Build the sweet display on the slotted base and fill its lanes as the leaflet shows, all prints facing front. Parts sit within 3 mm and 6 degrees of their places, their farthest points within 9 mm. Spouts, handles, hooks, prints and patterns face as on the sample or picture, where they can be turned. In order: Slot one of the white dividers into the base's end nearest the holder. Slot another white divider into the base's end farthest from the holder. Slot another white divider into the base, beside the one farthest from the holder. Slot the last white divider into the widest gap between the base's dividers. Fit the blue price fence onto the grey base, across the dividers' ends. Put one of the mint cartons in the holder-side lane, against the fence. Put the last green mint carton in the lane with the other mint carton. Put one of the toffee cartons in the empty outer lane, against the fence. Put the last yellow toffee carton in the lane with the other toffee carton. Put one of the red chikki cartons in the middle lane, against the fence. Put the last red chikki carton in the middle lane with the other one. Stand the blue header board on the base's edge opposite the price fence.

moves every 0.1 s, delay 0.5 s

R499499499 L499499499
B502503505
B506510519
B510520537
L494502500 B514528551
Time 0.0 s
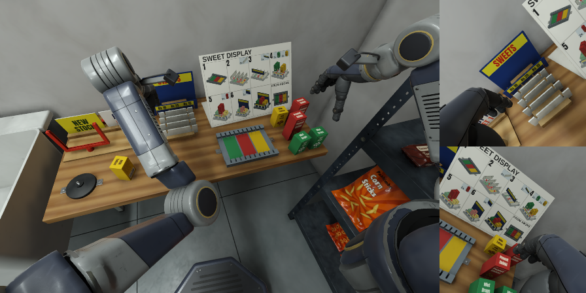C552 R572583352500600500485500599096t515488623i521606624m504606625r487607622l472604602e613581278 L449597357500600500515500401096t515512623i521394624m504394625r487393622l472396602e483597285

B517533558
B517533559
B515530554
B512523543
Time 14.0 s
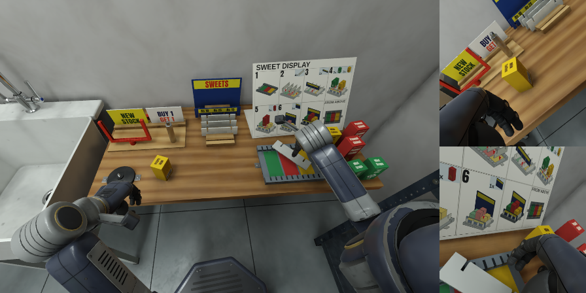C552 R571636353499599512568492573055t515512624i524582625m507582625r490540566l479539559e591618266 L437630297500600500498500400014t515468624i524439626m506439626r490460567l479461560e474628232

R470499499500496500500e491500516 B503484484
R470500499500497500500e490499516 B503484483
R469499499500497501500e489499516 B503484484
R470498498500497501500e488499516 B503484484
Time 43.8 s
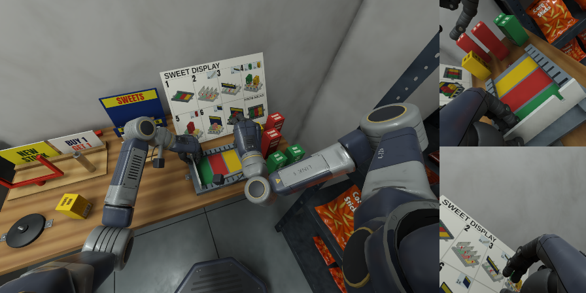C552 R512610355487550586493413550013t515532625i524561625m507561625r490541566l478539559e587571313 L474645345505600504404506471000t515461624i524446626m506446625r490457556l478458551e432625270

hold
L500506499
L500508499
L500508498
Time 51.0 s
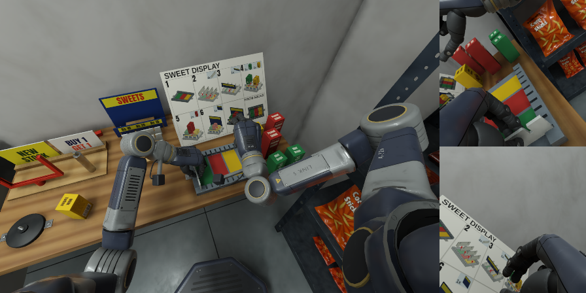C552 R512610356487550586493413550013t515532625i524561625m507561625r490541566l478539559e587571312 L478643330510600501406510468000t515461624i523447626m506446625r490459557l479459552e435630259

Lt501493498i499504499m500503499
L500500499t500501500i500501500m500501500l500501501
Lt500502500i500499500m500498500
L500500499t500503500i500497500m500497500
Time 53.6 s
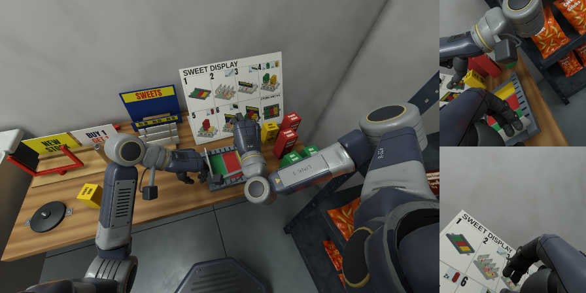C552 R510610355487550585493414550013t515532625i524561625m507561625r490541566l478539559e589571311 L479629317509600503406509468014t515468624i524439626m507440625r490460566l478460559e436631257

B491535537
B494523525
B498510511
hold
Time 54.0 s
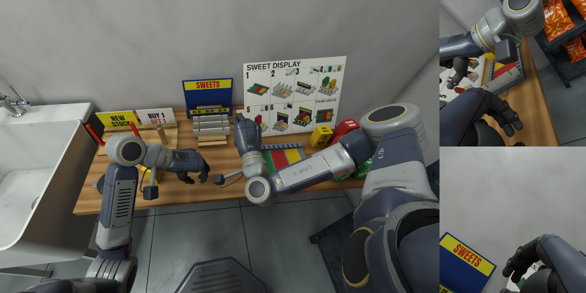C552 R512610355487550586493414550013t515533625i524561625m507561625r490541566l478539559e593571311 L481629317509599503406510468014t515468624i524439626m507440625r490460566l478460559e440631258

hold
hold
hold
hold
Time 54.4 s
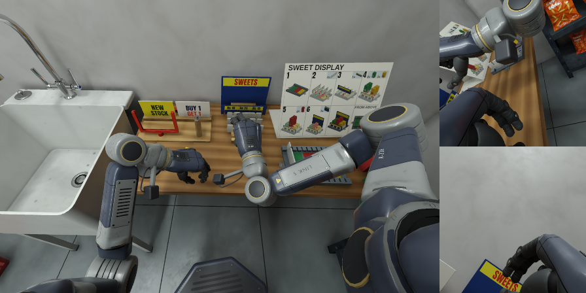C552 R513610356488550586493413550013t515533625i524561625m507561625r490541566l478539559e590571313 L481629318510599504406511468014t515468624i524439626m507440625r490460566l478460559e438631257

hold
hold
hold
Re505506496
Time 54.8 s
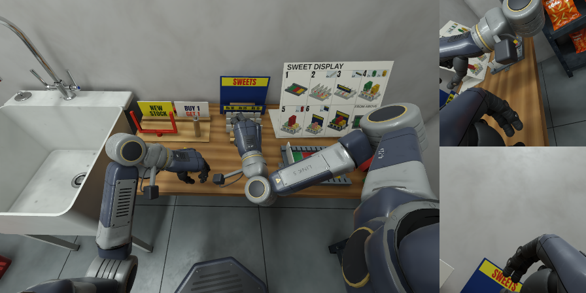C552 R511610355487550586493413550013t515533625i524561625m507561625r490541566l478539559e586571312 L480629317509600503406510468014t515468624i524439626m507440625r490460566l478460559e435631256

Re514521486
Re520531478
Re519534474
Re516536471
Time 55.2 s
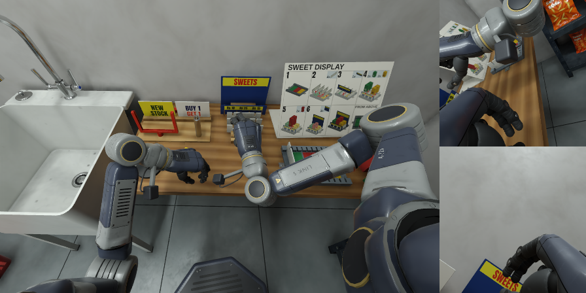C552 R512610355487550586493413550013t515533625i524561625m507561625r490541566l478539559e587571312 L480629317509600503406510468014t515468624i524439626m507440625r490460566l478460559e435631256

Re512537469
Re509536467
Re505535466
Re501534465
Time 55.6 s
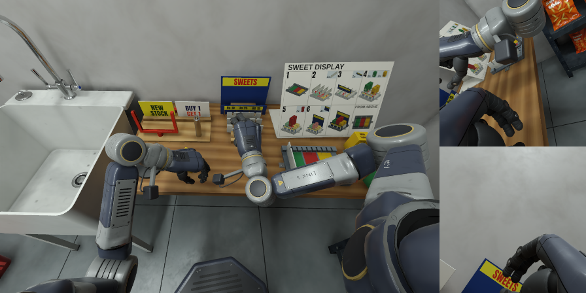C552 R512610355487550586493414550013t515533625i524561625m507561625r490541566l478539559e592579307 L480629317509600503406510468014t515468624i524439626m507440625r490460566l478460559e435631256

Re497533464
R500500499e494531465
Re495519478
hold
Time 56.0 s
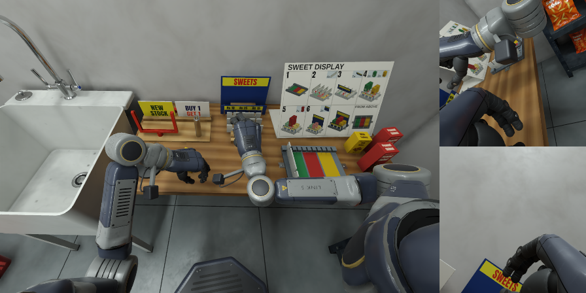C552 R512610356487550586493414550013t515533625i524561625m507561625r490541566l478539559e598595293 L480628317509600503406510468014t515468624i524439626m507440625r490460566l478460559e435631256

hold
R500500500499500500500
R502501504496501499500
R504504509492502499500
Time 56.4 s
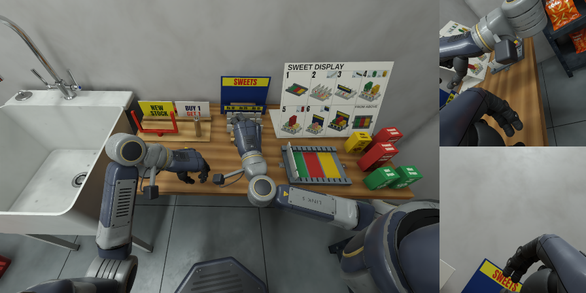C552 R512610356487550586493413550013t515533625i524561625m507561625r490541566l478539559e596610277 L480628317509600503406510468014t515468624i524439626m507440625r490460566l478460559e435631256

R507509518486503498500
R511514526480504497500
R513518532475505497500e496485529
R514520535472506498500e495476537
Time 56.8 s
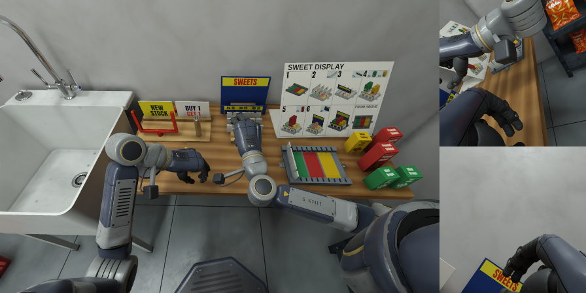C552 R512610356488551585493414551013t515533625i524561625m507561625r490541566l478539559e596611276 L480628317509600503406510468014t515468624i524439626m507440625r490460566l478460559e435631256

R514521536471506498500e493472539
R514522536472506499500e491471537
R513521532475505500500
R510519525479504500500
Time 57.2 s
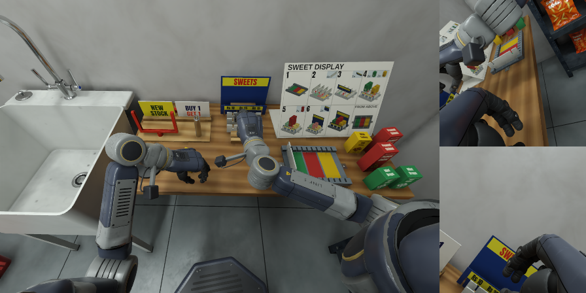C552 R516616365494571570494430571013t515533625i524561625m507561625r490541566l478539559e595610280 L480628317509600504406510468014t515468624i524439626m507440625r490460566l478460559e435631257

R506517516486503500500
R503514508493502501500
R502508502497501501500
hold
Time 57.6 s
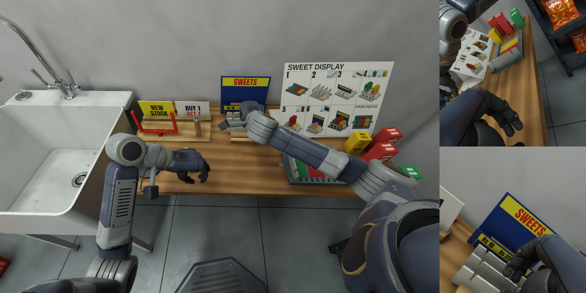C552 R523626379500592538499462592013t515533625i524561625m507561625r490541566l478539559e592598296 L480629317509600503406510468014t515468624i524439626m507440625r490460566l478460559e435631256

R500500499
hold
R499501499
R500507501
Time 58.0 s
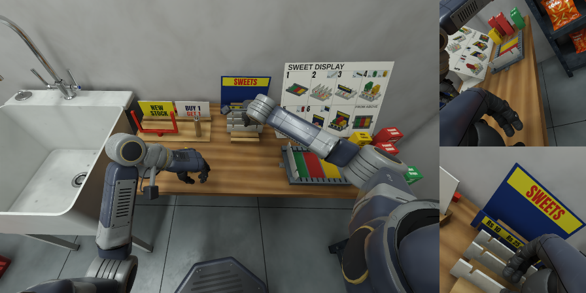C552 R526634387500599516504484599013t515533625i524561625m507561625r490541566l478539559e587594303 L480628317509600503406510468014t515468624i524439626m507440625r490460566l478460559e436631256

R501514504500499499500
R501518503e497504499
R500516501e498504499
R499509500501500500500
hold
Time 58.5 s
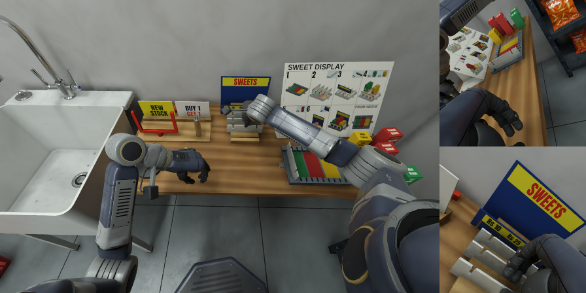C552 R526635387500599515504485599013t515533625i524561625m507561625r490541566l478539559e587594303 L480629317509600503406510468014t515468624i524439626m507440625r490460566l478460559e435631256

hold
hold
R500500499t500506500i500495500m500495500
hold
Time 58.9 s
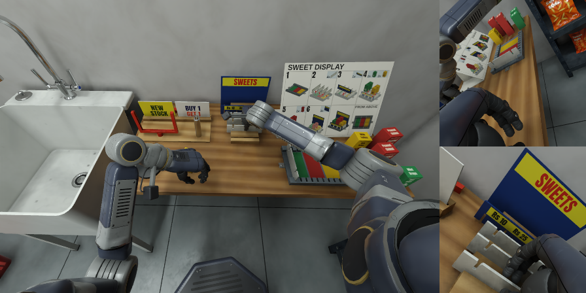C552 R527642388501599515503485599013t515533625i524561625m507561625r490541566l478539559e586596303 L480629317509600503406510468014t515468624i524439626m507440625r490460566l478460559e435631256

Rt500506500i500495500m500495500
Rt500506500i500495500m500495500
Rt500505499i500495500m500495500
Rt500504499i500499500m500499500
Rt500508497i499498498m499498498
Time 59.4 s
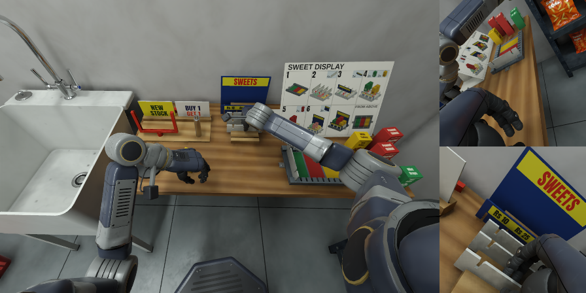C552 R526643388501599516503484599008t515535625i524558625m507559625r490541566l478539559e586596303 L480628317509600503406510468014t515468624i524439626m507440625r490460566l478460559e435631256

R500498499t501513495i498496497m499496497r500500497l501501498
R500489499t501514495i498494497m499495497
R503478497500502500500t501512496m500494497r500500497l501501497
R515472491500508500500r500500497
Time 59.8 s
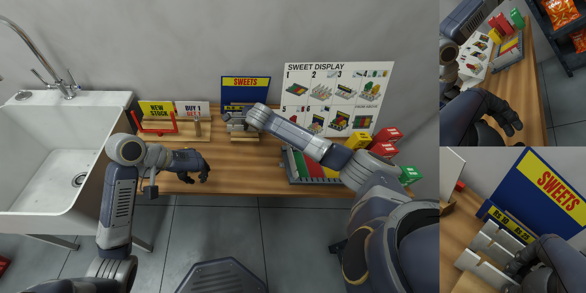C552 R526643388501599516503484599001t515538625i524554626m507554626r490541566l478539559e586597303 L480628317509600503406510468014t515468624i524439626m507440625r490460566l478460559e435631256

R528469485500515500500l500500498e513491495
R539475479499521500500i499494498r500500497l500500498e516494491
R547482476499525500500e515499488
R550486475499526500500r500501497l500501498e514502486
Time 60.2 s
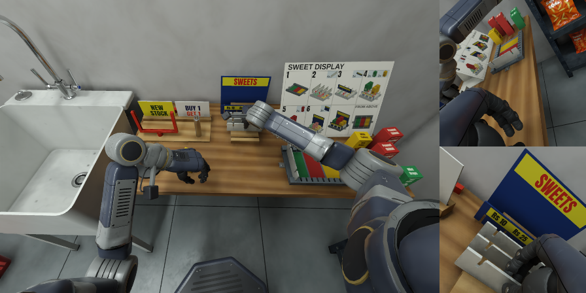C552 R526641388501599516503484599000t515540624i523555625m506555625r490541564l479539558e586596303 L480628317509600503406510468014t515468624i524439626m507440625r490460566l478460559e435631256

R550489474499526500500e513502485
R550492474499527500500r500501497l500501498e512503485
R550495474499527500500e511504485
R551500473498527500500e510505483
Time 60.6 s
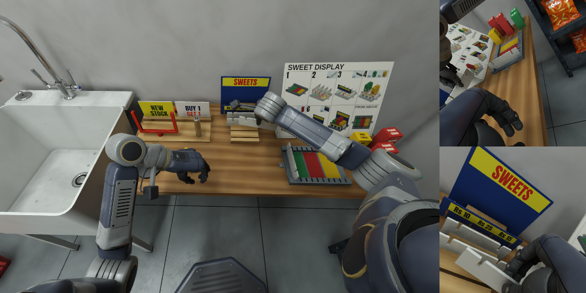C552 R541629381504599514528485595000t515540625i523555625m507555625r490540560l479540555e592593300 L480629317509600503406510468014t515468624i524439626m507440625r490460566l478460559e435631256

R551504473498527501500r500501499l500501499e509506482
R551507474499527500500e508508481
R551510474499527500500e506509481
R549512475499527500500e506508481
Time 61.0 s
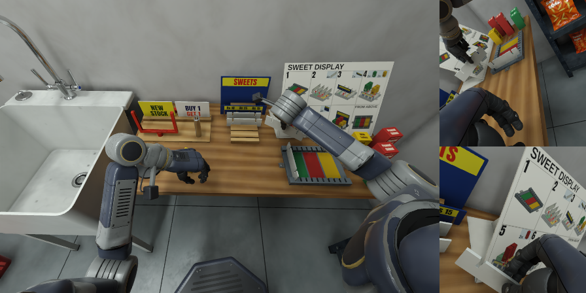C552 R563625370509599511563486576000t515540625i523555625m507555625r490541557l478541552e598595293 L480629317509600503406510468014t515468624i524439626m507440625r490460566l478460559e435631256

R548514475500526500500e504508482
R544515477500523501500e503508483
R538515480499520500500
R526515486499514500500
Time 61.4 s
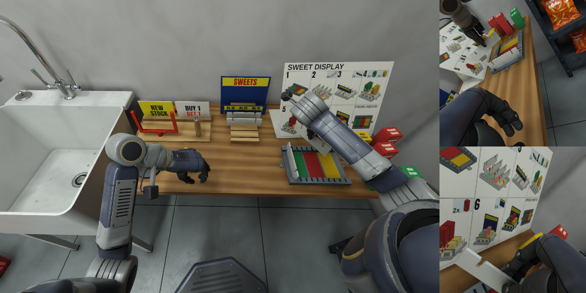C552 R583626359511599506586488549000t515540625i523555625m507555625r490542556l478542551e602598284 L480629317509600503406510468014t515468624i524439626m507440625r490460566l478460559e435631256

R514513492500508500500
R505507496
hold
R499499499
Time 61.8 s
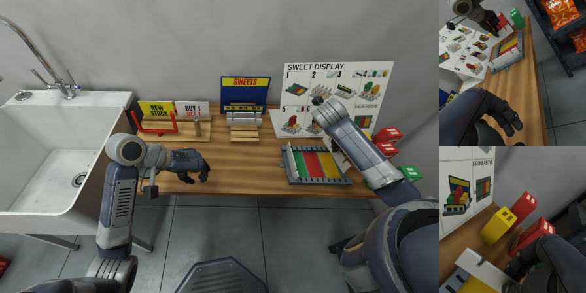C552 R606634347510599500599490509000t515540625i523555625m507555625r490542556l478542551e604601275 L480628317509600503406510468014t515468624i524439626m507440625r490460566l478460559e435631256

hold
hold
R499500499500501500500
R498501499499501501500
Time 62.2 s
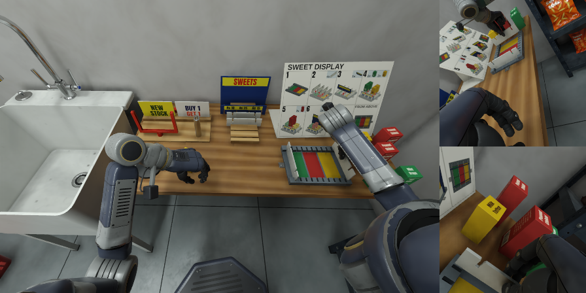C552 R612639344510599499599490498000t515540625i523555625m507555625r490542556l478542551e604604272 L480628317509600503406510468014t515468624i524439626m507440625r490460566l478460559e435631256

R498502499
R499501499
R499501498
R499501498
R499502499
R499504499
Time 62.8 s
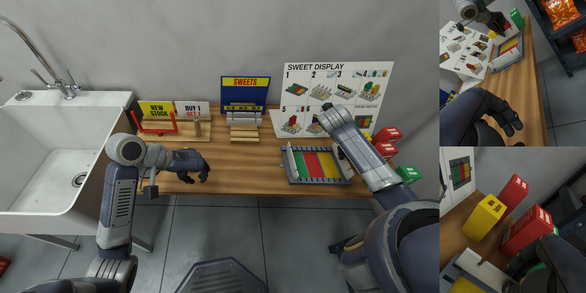C552 R612639344509600498600491497000t515540625i523555625m507555625r490542556l478542551e603604272 L480628317509600503406510468014t515468624i524439626m507440625r490460566l478460559e435631256

R499505499
R500506499
R500508499
R499508498
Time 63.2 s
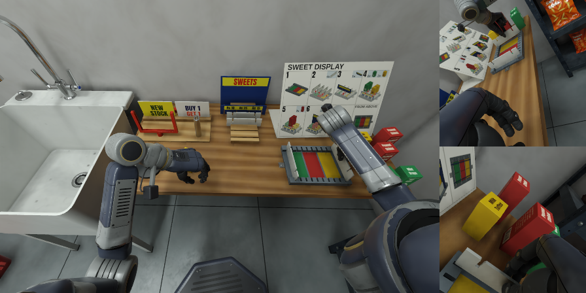C552 R612640344509600498600491497000t515540625i523555625m507555625r490542556l478542551e603605272 L480628317509600503406510468014t515468624i524439626m507440625r490460566l478460559e435631256

R499506498
R500504499500500500500
hold
hold
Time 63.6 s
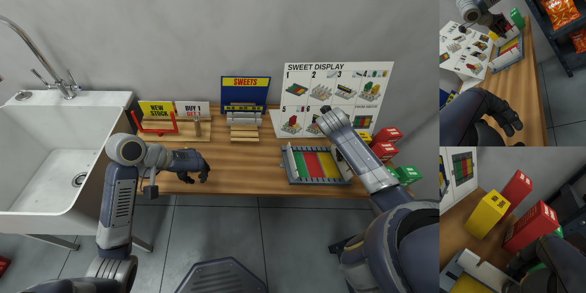C552 R612642344509600498600490497000t515540625i523555625m507555625r490542556l478542551e603605272 L480628317509600503406510468014t515468624i524439626m507440625r490460566l478460559e435631256

R499501499t502509497i499496499m499496498 L495493497500498500500
Rt501503499i500499499m500499499 L489488494500495501500
R500500499t500499500i500501500m500501500 L478490488500490501500
R500499499t500498500i500502500m500502500 L467495483499485502500
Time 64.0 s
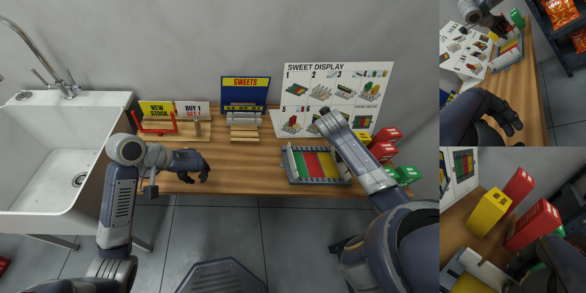C552 R612644344510600498599490497000t515540625i523555625m507555625r490542556l478542551e602606272 L480629318509600503406510468014t515468624i524439626m507440625r490460566l478460559e435631257

Rt500497500i500503500m500503500 L458500479498480502500
R499497499t500496500i500504500m500504500 L453504476498478503500
R499488499t500494500r500500503l501498502e504493503 L452506475498478503500
R497478500500499500500t500496499r500499504l500499503e506489506 L453506476497479503500
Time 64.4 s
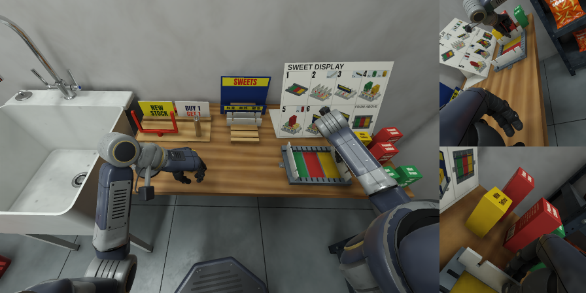C552 R612644344510600498599490497000t515540625i523555625m506555625r490542556l478542551e602606272 L478626316509600504407509465014t515468624i524439626m507440625r490460566l478460559e435631257

R485472507500493500500i500501500m500501500r500500505l501498505e504488511 L457505479497481502500
R471471516500485499500r500499504l500499503e502488516 L462505482498483502500
R460481523501479499500r500500504l501498503e498491519 L472506487498487502500
R453492526501476499500r500500502l501499503e493495520 L482505491499492501500
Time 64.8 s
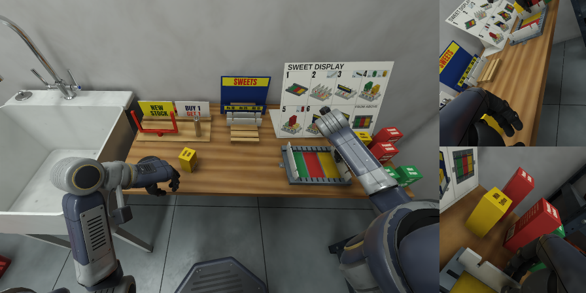C552 R612643344509600498600491497007t515537625i524558625m507558625r490542556l478542551e602606271 L460626308505600504420506440014t515468624i524439626m507440625r490460566l478460559e437634244

R450497528501474499500r500500502e491495520 L491503495
R449499528501474499500r500500502e491495520
R449500528501474500500l500500501e490495521
R450500528501474500500r500499501e489495520
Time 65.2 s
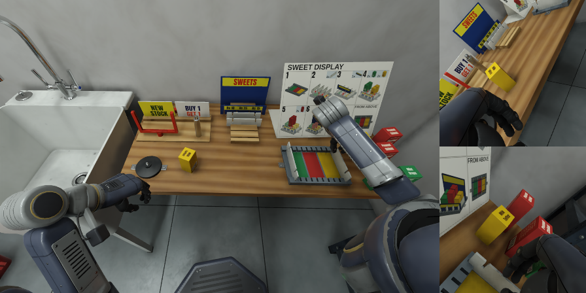C552 R603632350510599500599490513013t515533624i524560625m507560625r490541562l478540556e604601276 L440628298501600501444501417014t515468624i524439626m507440625r490460566l478460559e442635235

R451499528501474499500e488494520
R450499528501474500500r500499501e488493520
R450499528501474500500e487493519
R451499528502473500500e486493518
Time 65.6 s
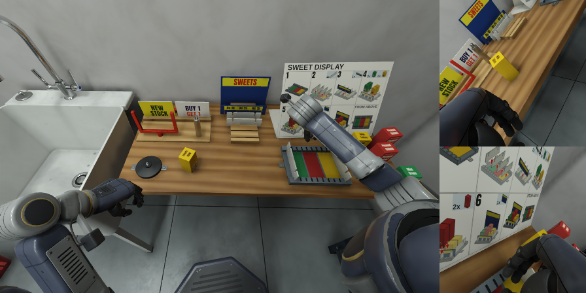C552 R581631363511599505586488550013t515533624i524560625m507560625r490541565l479539559e601598285 L437630297500600500448501415014t515468624i524439626m507440625r490460566l478460559e444635232

R451500528502473500500e486492518
R451500528502474501500e484491519
R455501527502476501500
R461503523501479501500
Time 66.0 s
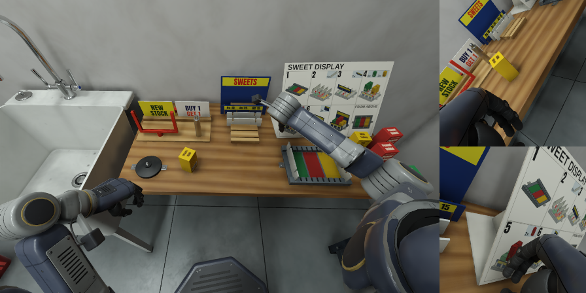C552 R562631375509599509563487577013t515533624i524560625m507560625r490540566l479539559e596595295 L437630297500600500448500415014t515468624i524439626m507440625r490460566l478460559e444635232

R473507516501486501500
R485509509501492501500
R495506504501496500500
hold
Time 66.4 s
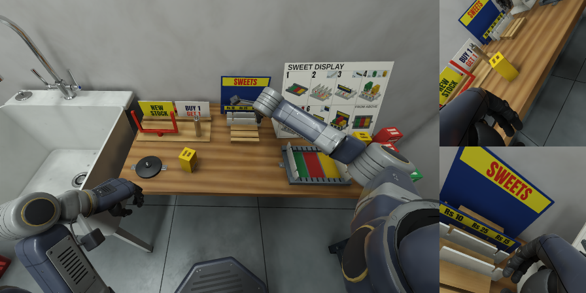C552 R537631389504599514523485596013t515533624i524560625m507560625r490540566l479539559e589592303 L437630297500600500448500415014t515468624i524439626m507440625r490460566l478460559e444635232

hold
hold
hold
hold
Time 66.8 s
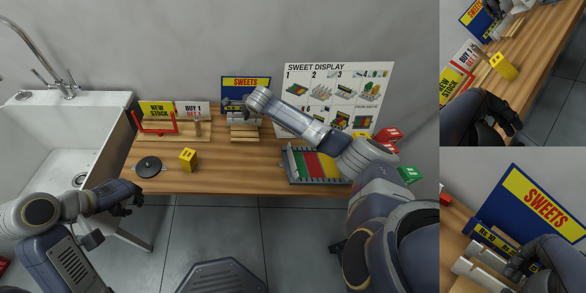C552 R526634396501599515504485599013t515533624i524560625m507560625r490540566l479539559e583591308 L437630297500600500448500415014t515468624i524439626m507440625r490460566l478460559e444635232

R500507500
R500515502
R499518502e497505499
R500516500
R500509499
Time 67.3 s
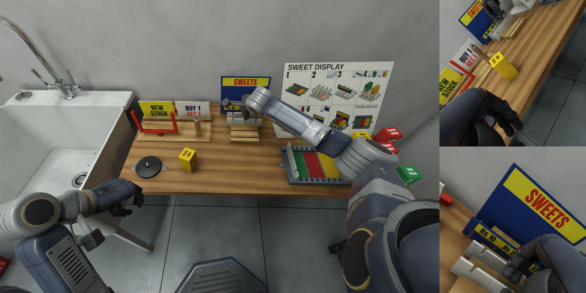C552 R526635396501599516503484599013t515533624i524560625m507560625r490540566l479539559e583591308 L437630297500600500448500415014t515468624i524439626m507440625r490460566l478460559e444635232

hold
hold
hold
Rt500503500i500496500m500496500
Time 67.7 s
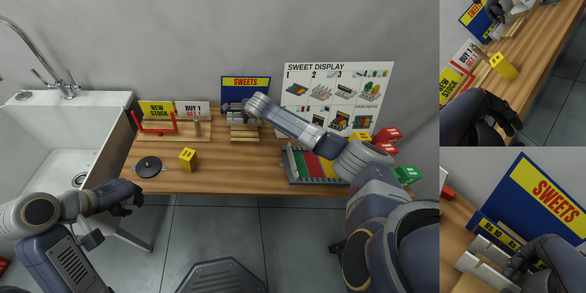C552 R526640397501599516503484599013t515533624i524560625m507560625r490540566l479539559e582593307 L437630297500600500448500415014t515468624i524439626m507440625r490460566l478460559e444635232

R500500499
Rt500503501i500496500m500496500
Rt500502501i500495500m500495500
Rt500503500
Rt500505500i500495500m500498500
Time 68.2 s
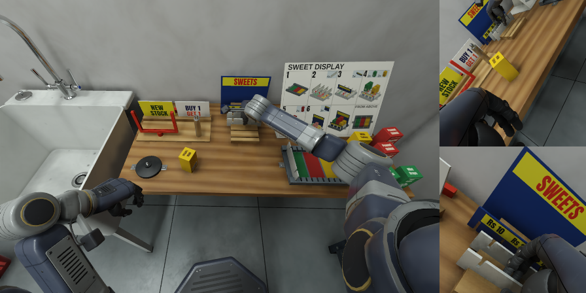C552 R526642397501599516503484599013t515533624i524560625m507560625r490540566l479539559e582594307 L437629297500600500448500415014t515468624i524439626m507440625r490460566l478460559e444635232

Rt500505500i500501500m500501500
R500498499t500501499i500498499m500498499
R500490499500499500500t500504498i499496498m499496498r500500499l500501500
R502480497500498500500t501508496i498492497m499493497r500500497l500501498
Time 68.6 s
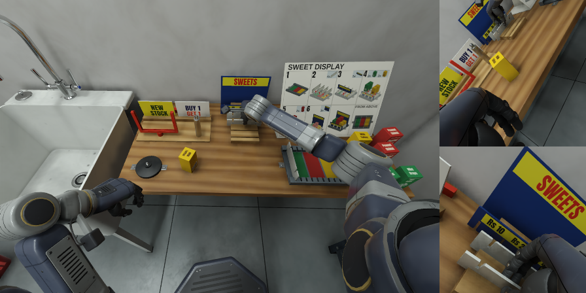C552 R526643397501599516503484599005t515536624i524556625m507556625r490540566l479539559e582594307 L437629297500600500448500415014t515468624i524439626m507440625r490460566l478460559e444635232

R510473487500493500500t501511496l501500497
R518471475499485500500r500500497l501500497e535489481
R527476465499479500500r500500497l501501498e545489469
R532483459499475500500l500500498e547490459
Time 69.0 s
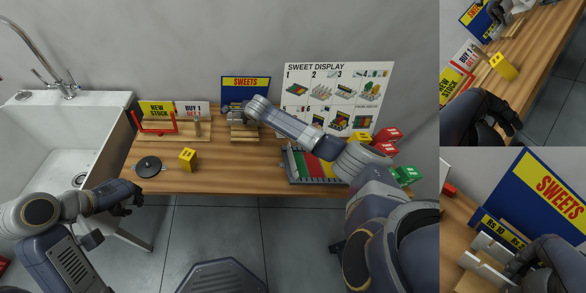C552 R526642397501599516503484599002t515538625i524555626m507555626r490540566l479539559e582594307 L437629297500600500448500415014t515468624i524439626m507440625r490460566l478460559e444635232

R535488457499473500500r500500497l500500498e543490455
R536491458498472500500
R538494459498472499500r499500497l500501498
R541495462499472499500
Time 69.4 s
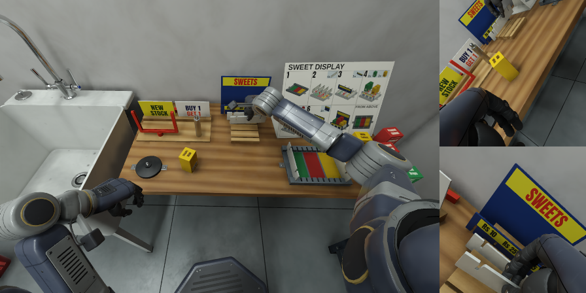C552 R531632392499599515491485598000t515538624i524553625m506553625r491540563l479539557e591590303 L437630297500600500447500415014t515468624i524439626m507440625r490460566l478460559e445635232

R544497465499471500500
R546500469498471500500r500501498l500501498
R548503473499471500500
R549505476499471500500e502497496
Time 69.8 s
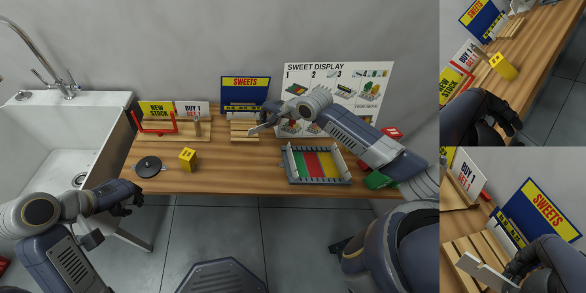C552 R543627376495599513459486590000t515538624i524553625m506553625r491540560l479539554e609586284 L437630297500600500448500415014t515468624i524439626m507440625r490460566l478460559e444635232

R550507478499472499500r500502499e502491505
R550509480499473499500e501489511
R544514483499476499500
R536518486499480499500
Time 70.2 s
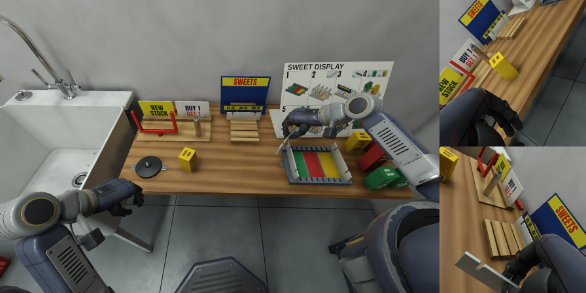C552 R564625358491599508421488561000t515538624i524553625m506553625r490540558l478541552e615587268 L437629297500600500448500415014t515468624i524439626m507440625r490460566l478460559e444635233

R522519490499488499500
R510517495500494499500
R503510497
hold
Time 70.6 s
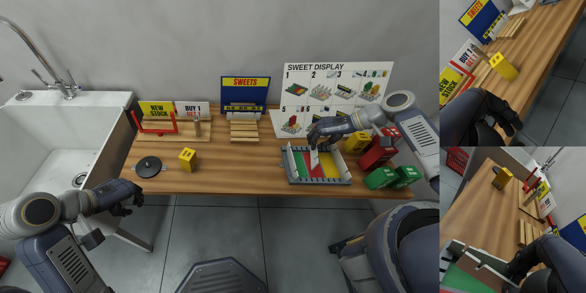C552 R586629348489599504403489523000t515538624i524553625m506553625r490542556l478541551e615585268 L437630297500600500448500415014t515468624i524439626m507440625r490460566l478460559e444635232

R499500499
hold
hold
hold
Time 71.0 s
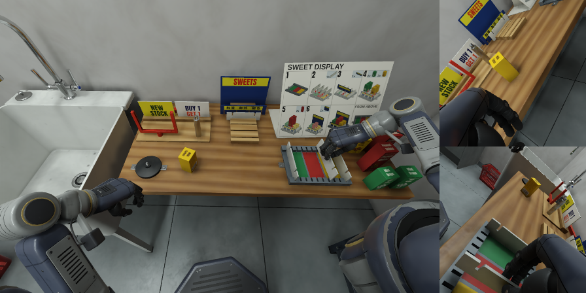C552 R597637344489599501401489503000t515538624i524553625m506553625r490542556l478541551e614585272 L437630297500600500448500415014t515468624i524439626m507440625r490460566l478460559e444635232

R498499501500501497500
R497500503501502494500
R498500501501502496500
R499500499
hold
